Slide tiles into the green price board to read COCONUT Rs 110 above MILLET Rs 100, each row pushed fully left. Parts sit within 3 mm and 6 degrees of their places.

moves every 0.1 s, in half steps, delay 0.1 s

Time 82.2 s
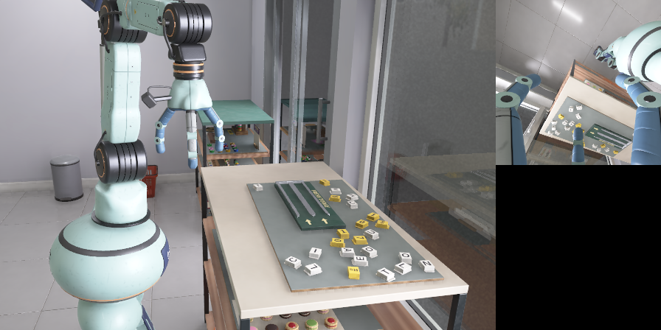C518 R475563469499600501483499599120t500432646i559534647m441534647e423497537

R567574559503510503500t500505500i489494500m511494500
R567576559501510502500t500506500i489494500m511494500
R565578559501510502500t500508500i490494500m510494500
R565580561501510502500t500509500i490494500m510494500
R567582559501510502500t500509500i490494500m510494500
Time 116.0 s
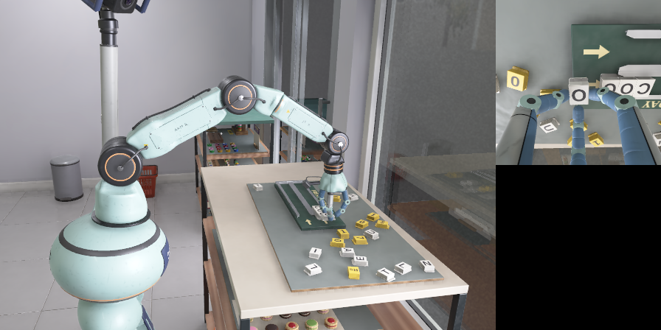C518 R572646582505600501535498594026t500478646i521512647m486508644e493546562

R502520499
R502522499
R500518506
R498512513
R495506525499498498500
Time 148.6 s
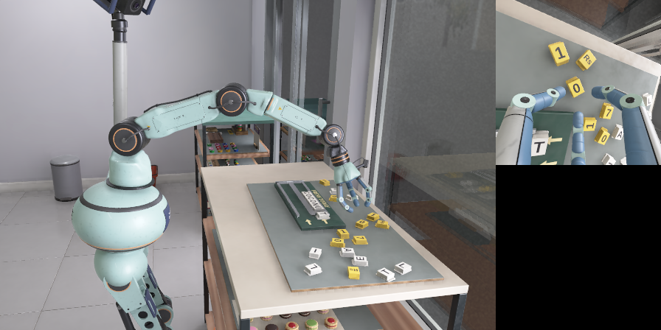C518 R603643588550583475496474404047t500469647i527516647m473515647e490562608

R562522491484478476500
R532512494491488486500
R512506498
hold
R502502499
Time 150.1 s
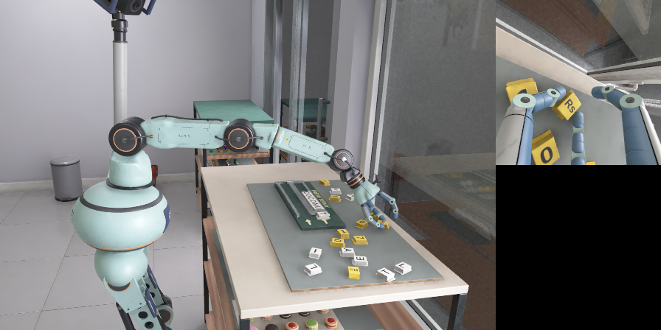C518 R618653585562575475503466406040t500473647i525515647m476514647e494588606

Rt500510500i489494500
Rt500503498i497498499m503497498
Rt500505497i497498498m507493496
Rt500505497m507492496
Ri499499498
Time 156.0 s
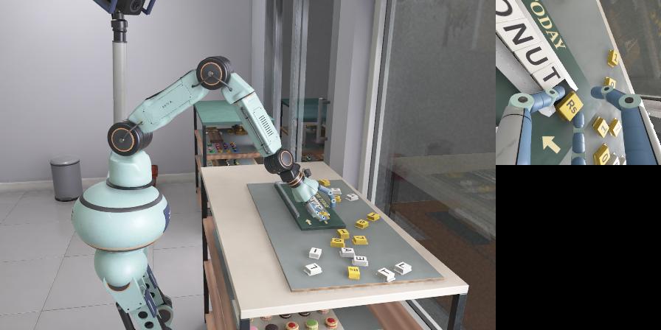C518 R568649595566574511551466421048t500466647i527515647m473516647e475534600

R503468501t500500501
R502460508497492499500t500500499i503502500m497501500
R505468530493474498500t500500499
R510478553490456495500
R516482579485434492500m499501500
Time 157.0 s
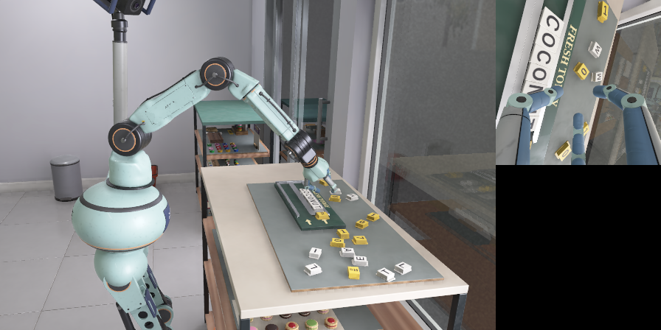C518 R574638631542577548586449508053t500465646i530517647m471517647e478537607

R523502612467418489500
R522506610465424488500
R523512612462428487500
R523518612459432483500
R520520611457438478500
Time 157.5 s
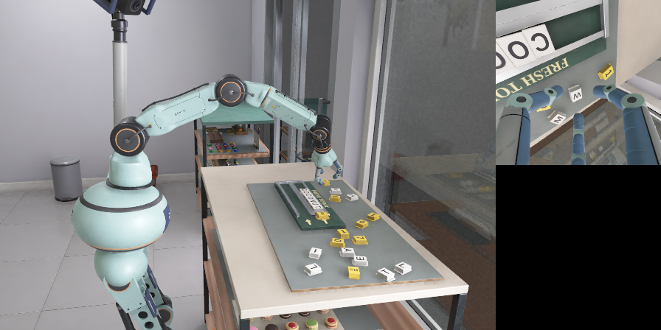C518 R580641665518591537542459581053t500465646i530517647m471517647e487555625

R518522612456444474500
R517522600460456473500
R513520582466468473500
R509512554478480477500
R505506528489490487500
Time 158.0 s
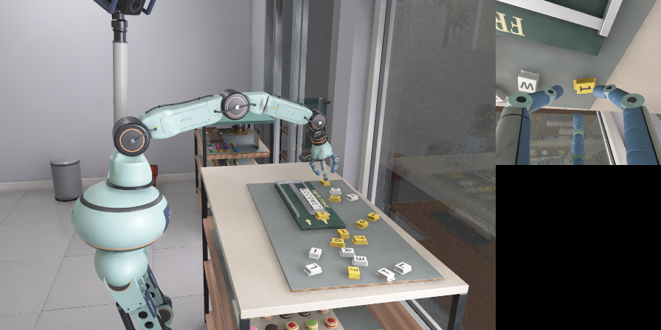C518 R583646685529594516506481598053t500465646i530517647m471517647e486567644

R503502510496496493500
hold
R500500500
hold
hold
R503506501
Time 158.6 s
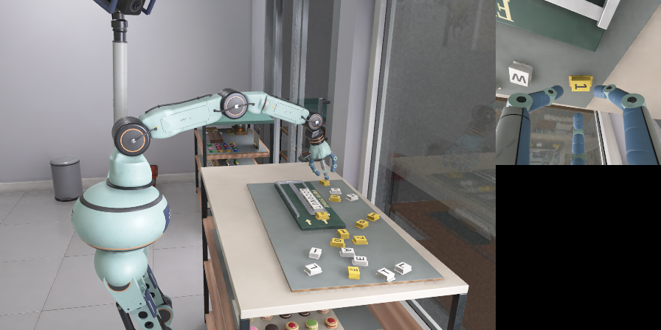C518 R583646687531594515504483598053t500465646i530517647m471517647e486567645

R506514505
R511524509
R514528512
R512528511
R506518506t500506500i494497500m505497500
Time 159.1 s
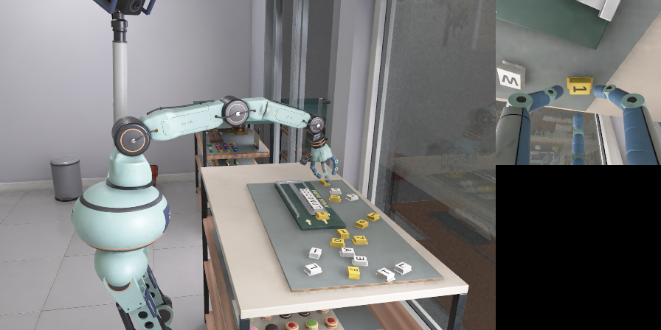C518 R586652689531594515504483598053t500465646i530517647m471517647e487578647

R503510501500498500500t500512500i489494500m511494500
R500506500t500512500i489494500m511494500
Rt500512500i489493500m511493500
Rt500498500i501499499m511493500
Rt500504498i495494497m502498498
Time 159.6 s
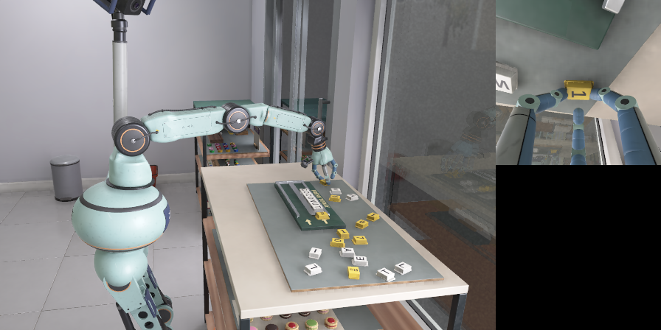C518 R586653689531594515503483598032t500475648i522515649m483510647e488580647

Rt500506497i492492495m501499497
R500500500i493493497
R500488500
R500474500
R499452498501502502500
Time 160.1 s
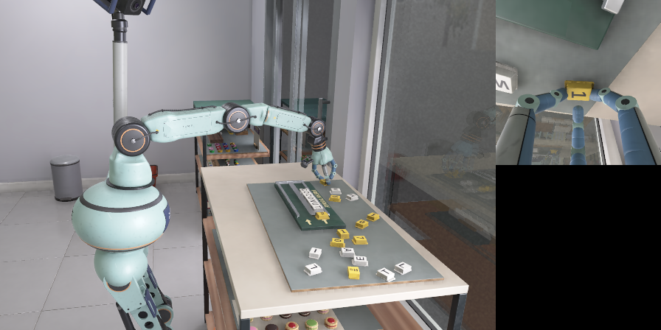C518 R586652689531594515503483599030t500474647i521515647m486508644e487578647

R497440490499506504500
R491452465497518509500
R487470437496532514500
R486482408495546518500
R484486388493558519500i495492497
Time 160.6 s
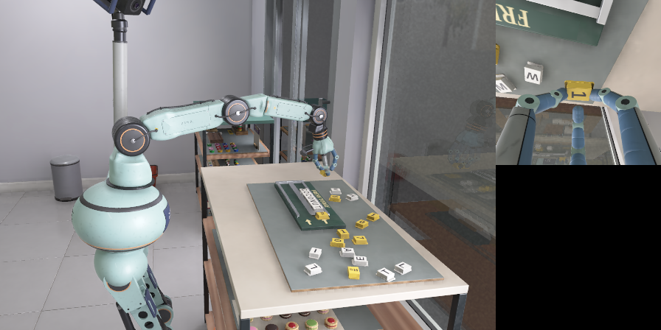C518 R584641679525596508522486596030t500474647i521515647m486508644e487570643

R480488376492564515500
R477490375493564511500
R477492373492566507500
R477498375490564503500
R477502373492566500500
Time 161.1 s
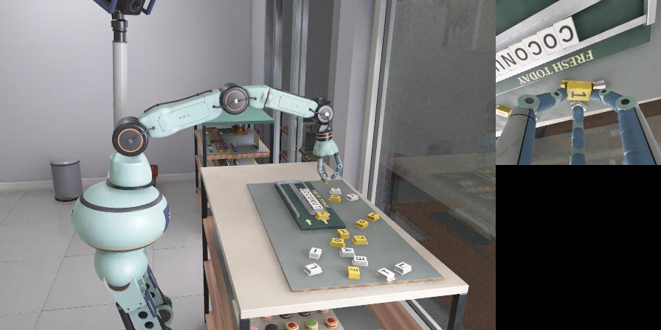C518 R579638644514598490575496567030t500474647i521515647m486508644e487556630

R477506375492566496500
R477508375492564494500
R477512373491564492500
R477516375491564490500i496491498
R478518377490562488500
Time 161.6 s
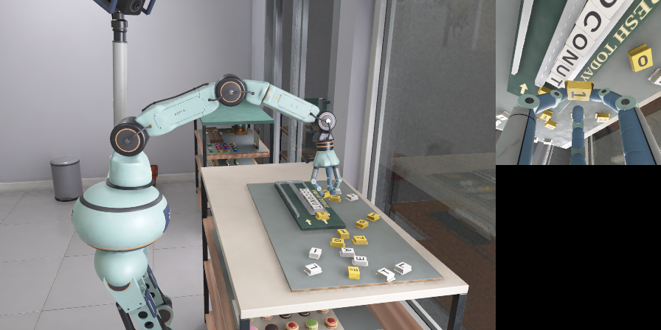C518 R573641609509597476599494512030t500474647i521515647m486508644e486550617

R479518387490558488500
R483516407492548488500
R489510438495532491500
R494504468496516495500
R498502488497506499500
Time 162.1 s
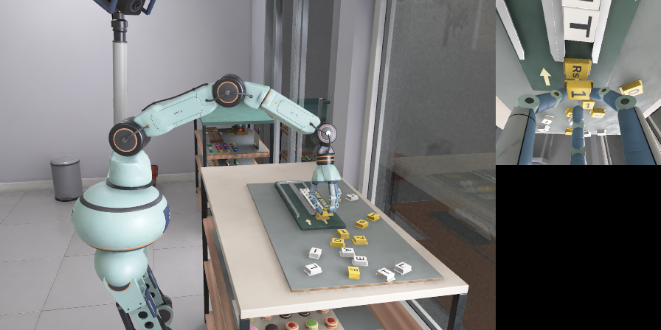C518 R568644584506594467594484470030t500474647i523514648m486508644e485549609

hold
hold
hold
R500506500
R500512500
R499520498
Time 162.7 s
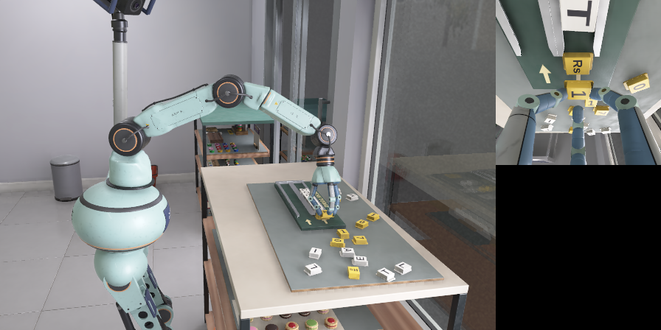C518 R568645583506594466593483469030t500474647i523514648m486508644e486550609

R500522500
R499518504
R498510513
R495506525i493492497
R496504533t500505498i495494498
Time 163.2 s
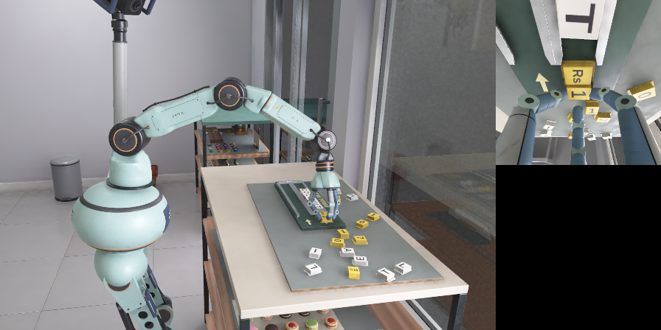C518 R568650585506594466593483469030t500474647i523514648m486508644e487552610

R497502530t500502499i498498499
R497502524t500499500i501500500m499501500
R497498511t500497500i503501500m497502500
Rt500495500i505502500m495503500
R500498500t500490499i509504499m488507501
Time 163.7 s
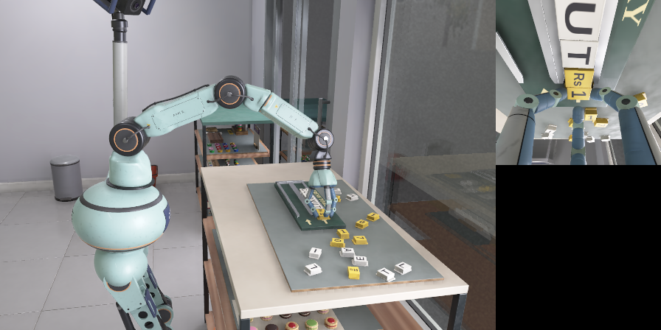C518 R567650591506594466593483469035t500471647i524516648m484509644e486551613

Rt500494500i506502499m488507502
Rt500498500i503501499
Rt500501500i500499500m495503501
R500498500
R500490500
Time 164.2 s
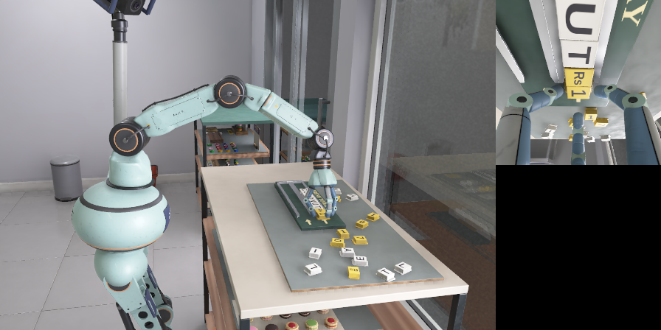C518 R567650591506594466593483469053t500465647i530517647m471516646e486551613

R500480500
R503468501503500501500
R504462505505500503500t500501500i499499500
R511470513516502505500t500504499i494497498m504498499
R518486524528504508500t500504500i497498500m502499501
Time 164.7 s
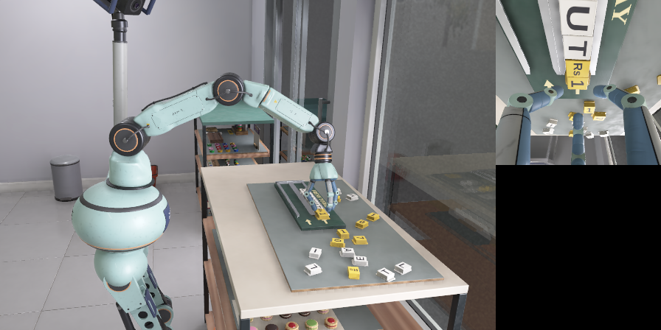C518 R568642592505595470594485468052t500466647i529517647m471516646e485549612

R524500530536502508500t500503499i496498499m504498499
R523510533539500504500t500499500i501501500m499501500
R515510522530498501500t500500501i501500500m500500501
R508506512516498499500t500500501m499500501
Rt500501500
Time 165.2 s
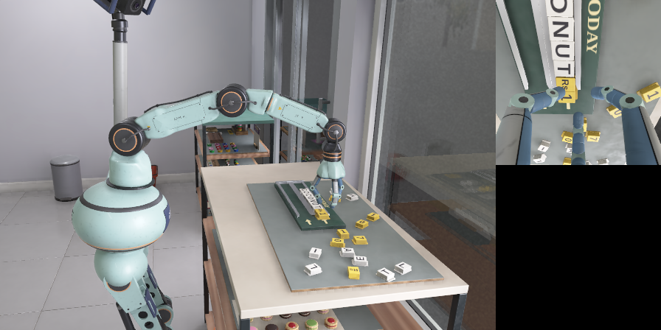C518 R573643600500600498594500466047t500469647i527515646m473516647e489558607

R501502502502500499500
hold
hold
hold
B500496500
B500490500
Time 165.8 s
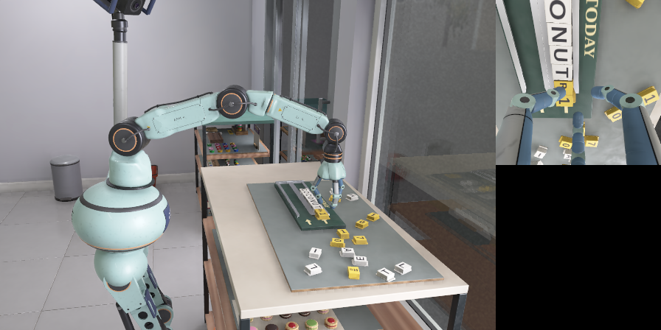C518 R573643601500600500594500466046t500469646i527515646m473515647e489558606

B500484500
B500478500
B499473500
B499469500
B500467501
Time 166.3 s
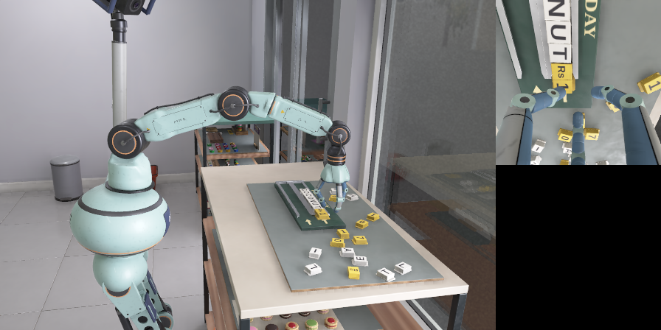C518 R575643590500600499594500466046t500469646i527515646m473515647e491558594

B500467501
B500467500
R500500500 B499469500
B499472500
B500476500
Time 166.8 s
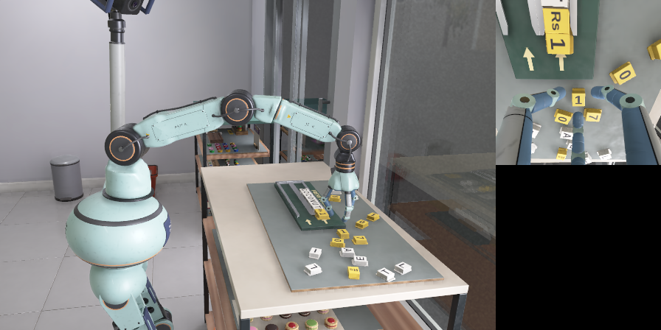C518 R578643572500600500594500466046t500469646i527515646m473515647e494558576

B500482500
B500489500
B500495500
hold
hold
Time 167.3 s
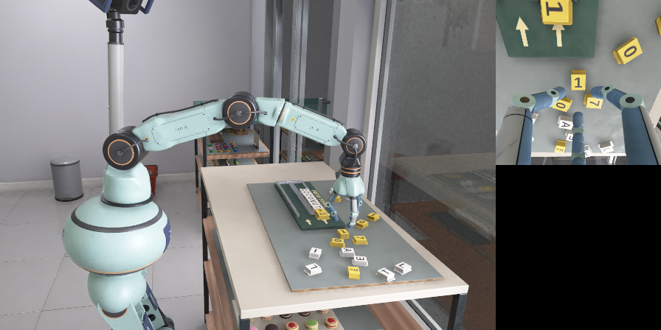C518 R579643565500600500594500466046t500469646i527515646m473515647e496558571

hold
hold
R499510498
R499522498
R501540497
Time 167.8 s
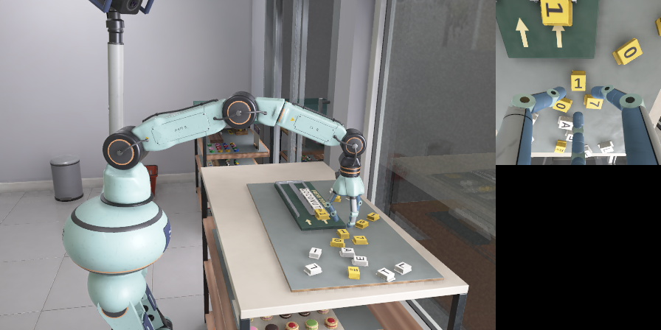C518 R579645565500600500594500466046t500469646i527515646m473515647e496559571

R501550497
R501544497
R500526500t500506500i495498500m506497500
R500516500t500512500i490495500m511494500
R500508500t500512500i490495500m511494500
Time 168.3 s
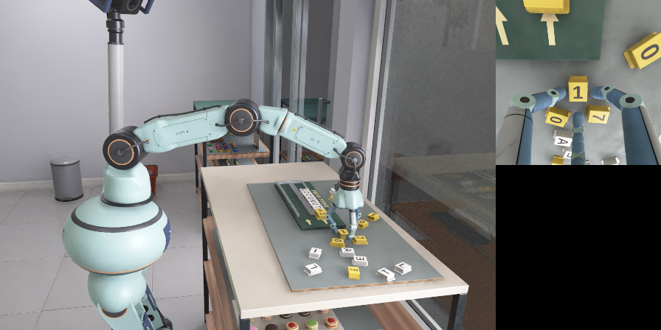C518 R579655565500600500594500466040t500473647i525514646m475514647e498564571

Rt500512500i490494500m511494499
Rt500502498i498498498m502499498
Rt500503497i495496496m502499497
Ri495495496
Ri496495498
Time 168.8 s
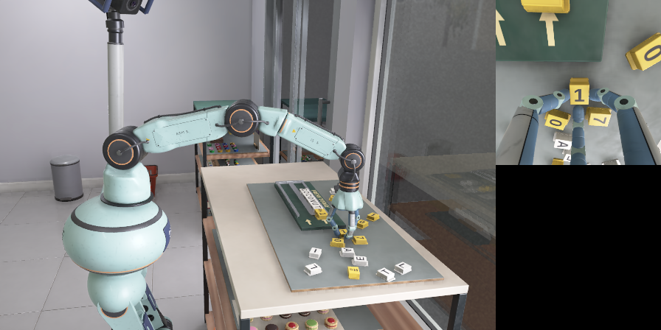C518 R580655565500600500594500466026t500478647i520513646m486508645e498564571

hold
R500498500
R500492500
R500482500
R500470500500502500500
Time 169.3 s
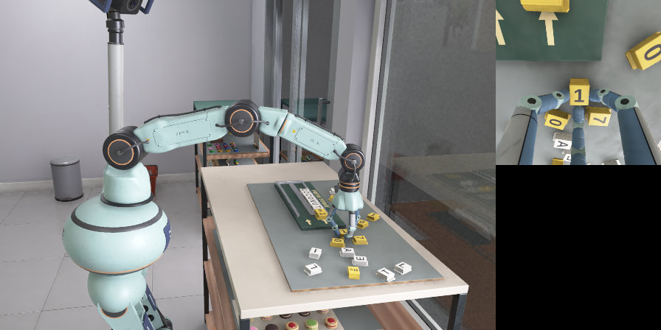C518 R580654564500600500594500466026t500478646i520513646m486508644e497563571

R497470503500510500500
R494478508501520502500
R490484514501538502500
R483490520501558502500
R479492526500570500500
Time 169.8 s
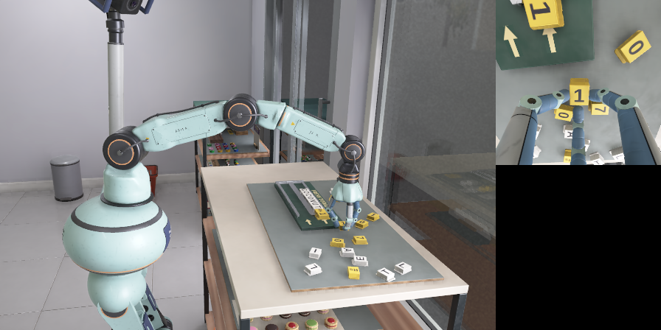C518 R578648567499600500584501446026t500478646i520513646m486508644e495558572

R477494528498578501500
R475494529498582501500i497494498
R477496526500580500500
R477496526500580500500
R475498529500580500500
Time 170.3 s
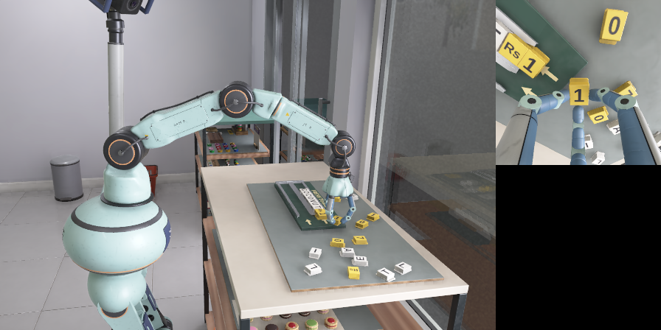C518 R571647574499600500525500403026t500478646i521513646m486508644e492549576

R477498526499572498500
R481498521499564498500
R488500514500546500500
R493500511500526500500
R497500505500512500500
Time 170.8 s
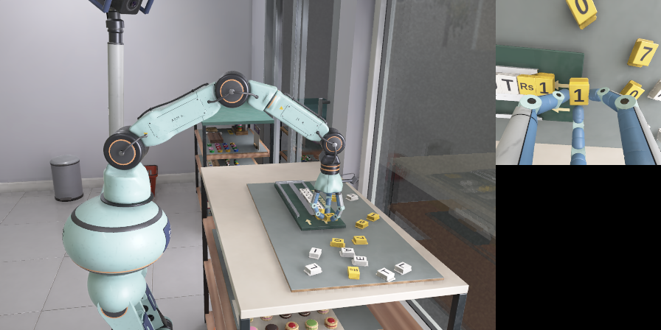C518 R566646580500600500469500405026t500478646i521513646m486508644e489543579

hold
hold
R498506501500500500500
R497512503500502500500
R497518503500504500500
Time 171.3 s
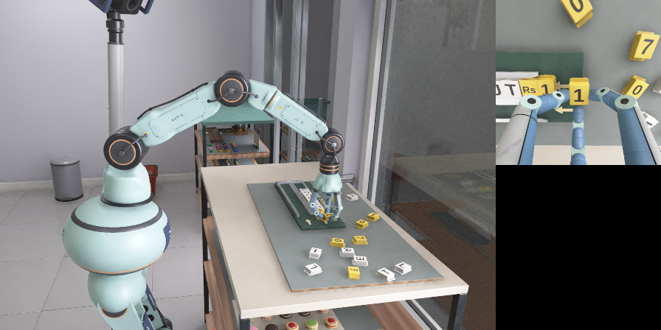C518 R566647580500600500465500406026t500478646i521513646m486508644e489544579

R497522503500504500500
R496518508
R496512514
R497506524
R496502535
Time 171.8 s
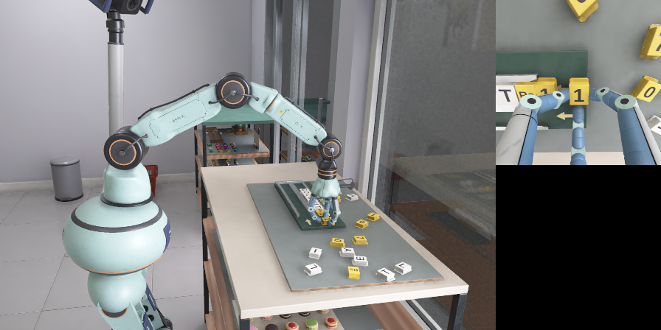C518 R565651583500600500463500407026t500478646i521513646m486508644e490545581

R496500539
R493502538
R494502535
R497502530t500503499i498496498
R497502518t500501500i499498500
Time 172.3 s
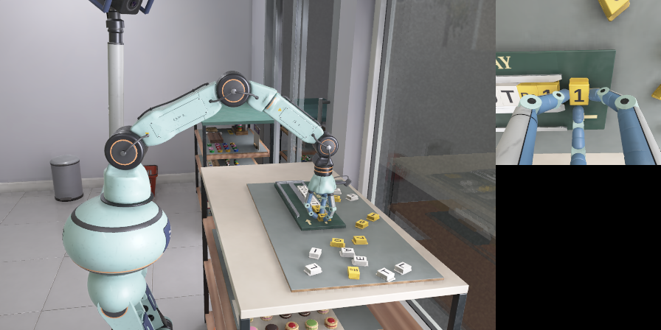C518 R563652593500600500463500407026t500478646i521513646m486508644e489544585

R499500509t500499500i501500500m499501500
Rt500496500i503501500m497502500
Rt500495500i504502500m495503500
Rt500492500i507503500m491505502
Rt500492500i503502500m491505502
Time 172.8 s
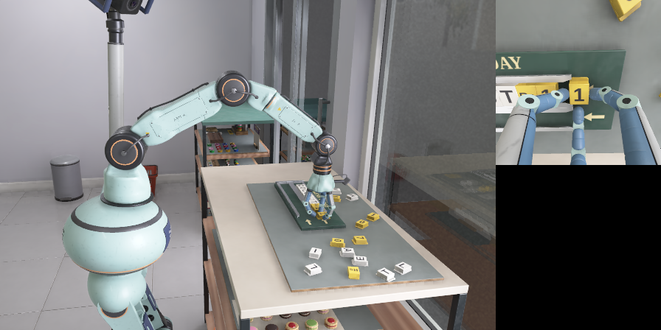C518 R563652594500600500463500407034t500474646i524514646m483510644e489544586

Rm493504502
hold
R500496500t500501500m497502501
R500486500
R500470500
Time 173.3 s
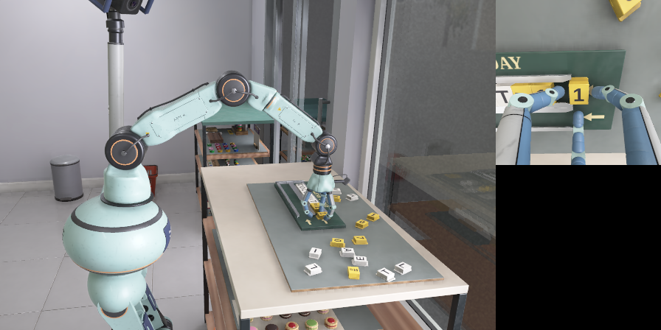C518 R563651594500600500463500407047t500468646i527516646m474515646e489544586

R502462506500498500500
R508466518497492499500
R520476536496484499500
R533480565493474498500
R544486587492464494500
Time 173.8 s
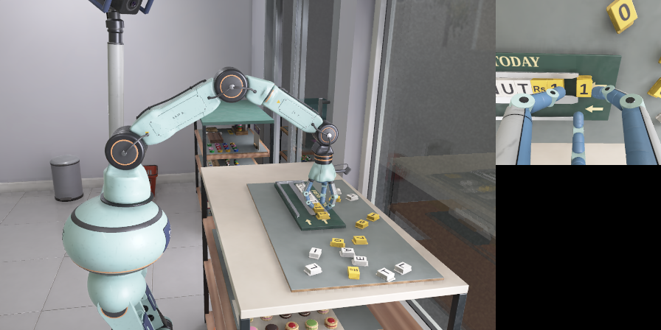C518 R566643600501600498472498404047t500469646i527516646m473516647e488544591

R550492600491460490500
R552500605490458488500
R553512607491460484500
R551522601492462482500
R545526589494466481500
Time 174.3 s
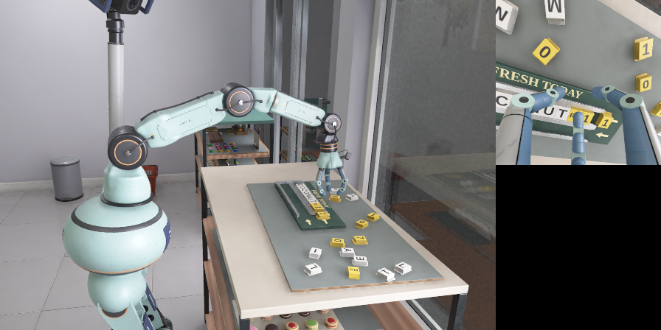C518 R580643628513599491508490401047t500469646i527516646m473516647e492562607

R534524569498476482500
R521514541500486485500
R511506522500492492500
R504504507
hold
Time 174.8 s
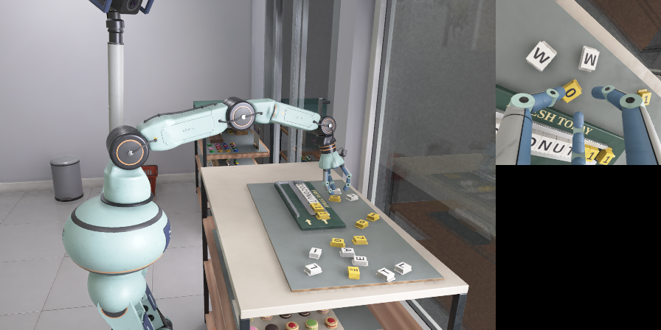C518 R586647641526596492523486404047t500469646i527516646m473516647e492570612

hold
hold
R504512501
R509526501
R509534501499502498500
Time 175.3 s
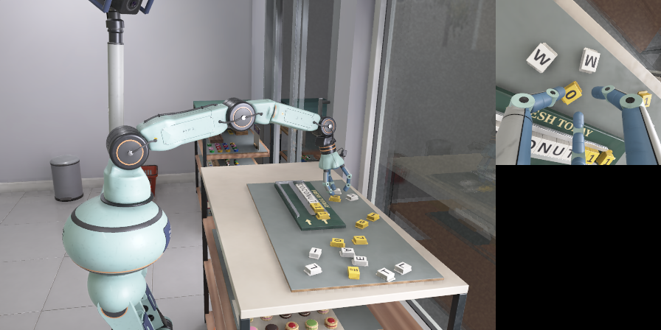C518 R587650642526596492523486404047t500469646i527516646m473516647e493573612

R506530500t500505500i495497500m505497500
R503520501t500511500i490494500m510494500
Rt500511500i490494500m511494500
R500502500t500511500i490494500m511494500
Rt500501500i497498500m502498499
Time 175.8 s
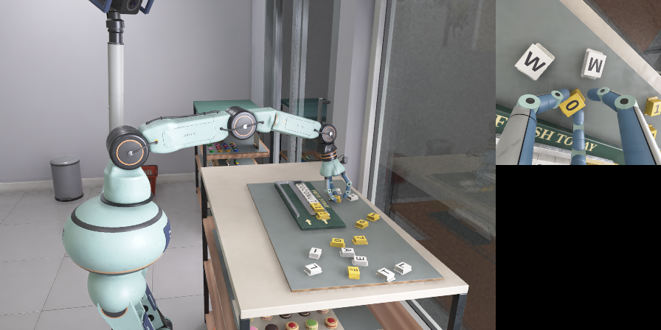C518 R588654642527596492522486404029t500477647i518511647m480513648e493577613

Rt500503498i498498498m505494496
Rt500504497i499499497m506493495
Ri499499498m505493496
Rm504494497
R500498500
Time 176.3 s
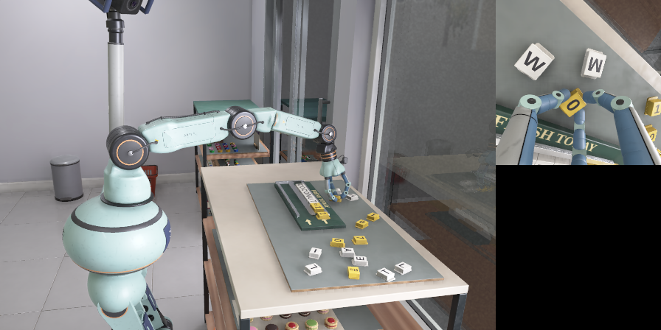C518 R588654642527596492522486404025t500477647i514508644m482513647e493577613

R500490500
R499480498501500502500
R499468496
R496466480500494506500m504493498
R489474457498486513500
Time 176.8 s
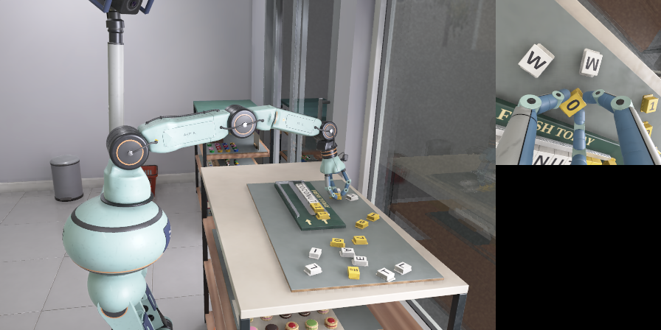C518 R588649641526596492523486404026t500477647i514508644m481513646e493574611

R479484427497480518500
R471488400501474516500
R465488381506470511500
R461490376508472504500
R461494376506476498500
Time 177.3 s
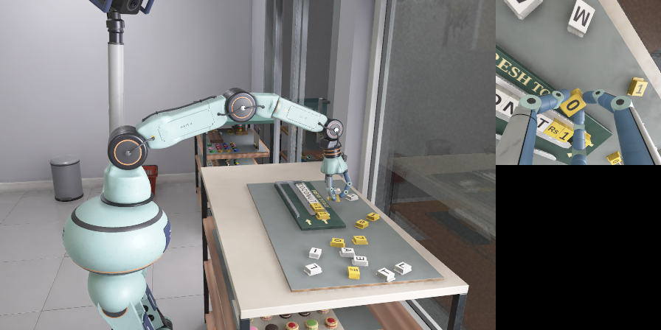C518 R581645616516599498546491411026t500477647i514508644m481513647e491551595

R462500378504478492500
R461502384503480489500
R466502398500484485500
R474502424498490488500
R486502456498494494500m503493498
